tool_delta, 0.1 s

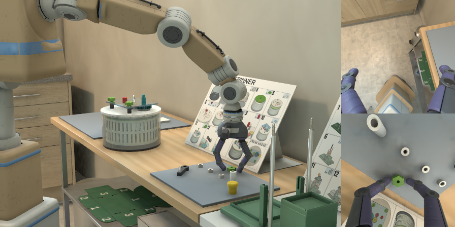R 185 477 1459, 0 100 0, -91 0 42, 34, tips 0 -25 146, 0 25 147. L -638 249 2000, -16 89 43, 94 0 35, 126, tips 0 95 133, 0 -94 134. Base. Camera 500, 0 21 98, 100 1 0

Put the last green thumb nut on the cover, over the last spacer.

R500500500500500500493t500504500i500495500 L500500500i500499499 B500500500
